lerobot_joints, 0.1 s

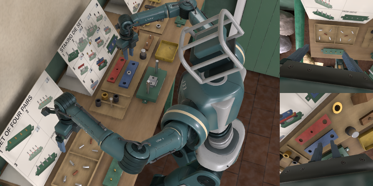R joints 98 37 -103 83 -78 86 -121, 515 -204 98, -9 2 -100, -26 -96 1, 26. L joints -19 119 28 92 118 -95 15, 411 436 282, 0 0 -100, 0 -100 0, 110. Torso joints 385. Base. Camera -191 1102 1608, 28 -57 -77, -89 -46 2
{"right_j1.pos": 97.9, "right_j2.pos": 37.2, "right_j3.pos": -103.1, "right_j4.pos": 82.7, "right_j5.pos": -78.4, "right_j6.pos": 85.7, "right_j7.pos": -120.8, "right_grip.pos": 24, "left_j1.pos": -18.9, "left_j2.pos": 119.2, "left_j3.pos": 27.9, "left_j4.pos": 91.7, "left_j5.pos": 117.7, "left_j6.pos": -94.9, "left_j7.pos": 14.8, "left_grip.pos": 100, "t1.pos": 385.4, "forward.pos": 0.0, "left.pos": 0.0, "turn_left.pos": 0.0}

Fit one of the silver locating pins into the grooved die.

{"right_j1.pos": 99.4, "right_j2.pos": 44.8, "right_j3.pos": -104.4, "right_j4.pos": 89.6, "right_j5.pos": -84.4, "right_j6.pos": 82.1, "right_j7.pos": -114.9, "right_grip.pos": 24, "left_j1.pos": -18.9, "left_j2.pos": 119.1, "left_j3.pos": 27.9, "left_j4.pos": 91.8, "left_j5.pos": 117.7, "left_j6.pos": -94.9, "left_j7.pos": 14.9, "left_grip.pos": 100, "t1.pos": 385.4, "forward.pos": 0.0, "left.pos": -0.2, "turn_left.pos": 0.0}
